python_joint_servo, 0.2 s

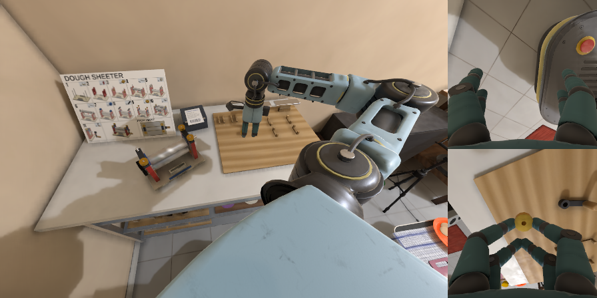R joints 84 101 -83 125 -89 91 -103, 333 -414 937, -1 0 -100, 60 -80 0, 18, tips 18 -15 129, 19 19 130, -19 3 130, -19 -6 130. L joints -13 22 -45 42 -163 18 -58, 92 290 374, 0 0 -100, 0 -100 0, 112, tips 19 66 131, 19 -66 131, -19 -66 131, -19 66 131. Torso joints 662. Base. Head -44 52. Camera 105 -54 1356, 44 -43 -78, -70 -72 0
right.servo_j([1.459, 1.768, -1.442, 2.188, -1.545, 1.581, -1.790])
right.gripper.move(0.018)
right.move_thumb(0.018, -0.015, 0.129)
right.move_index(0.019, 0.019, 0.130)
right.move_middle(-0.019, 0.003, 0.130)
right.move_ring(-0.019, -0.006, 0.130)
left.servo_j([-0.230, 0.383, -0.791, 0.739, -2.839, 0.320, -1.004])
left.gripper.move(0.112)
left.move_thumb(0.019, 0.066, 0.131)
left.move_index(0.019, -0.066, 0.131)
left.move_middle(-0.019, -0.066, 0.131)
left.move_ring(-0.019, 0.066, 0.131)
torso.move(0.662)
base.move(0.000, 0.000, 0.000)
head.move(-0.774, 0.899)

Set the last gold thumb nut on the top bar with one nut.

right.servo_j([1.471, 1.513, -1.390, 2.154, -1.530, 1.641, -1.727])
right.gripper.move(0.003)
right.move_thumb(0.018, 0.006, 0.119)
right.move_index(0.019, -0.015, 0.112)
right.move_middle(-0.019, -0.028, 0.106)
right.move_ring(-0.019, 0.026, 0.107)
